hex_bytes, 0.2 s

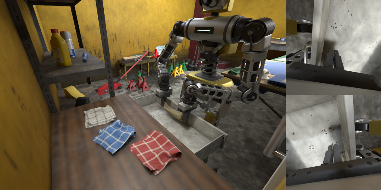R 136 508 827, 1 100 1, 85 -1 52, 5. L 245 507 648, 0 100 0, -85 0 -52, 5. Base. Camera 1269, -1 46 89, 100 2 0

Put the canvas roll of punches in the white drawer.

80C84D89B7C8803801F537F17B989A823804801FFF800800800
